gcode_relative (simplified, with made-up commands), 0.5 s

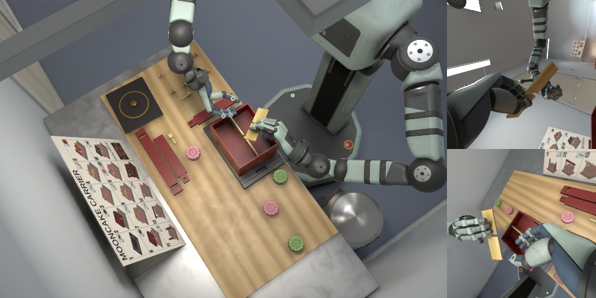R 450 -64 239, -64 72 -27, 63 29 -73, 22, tips 12 22 105, 18 57 105, 3 57 105, -11 57 102. L 457 28 243, 51 -82 -26, 26 44 -86, 0, tips 14 -34 104, 19 -46 103, 4 -46 101, -10 -56 102. Base. Camera 806 310 1351, -21 -26 -94, -72 69 -3

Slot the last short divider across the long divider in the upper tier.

T1 G91 G1 X-1.4 Y-36.1 Z-11.7 A-7.5 B-15.8 C12.4 S21.9
T2 G91 G1 X5.8 Y-11.0 Z-15.4 A17.5 B8.2 C2.1 S0.0
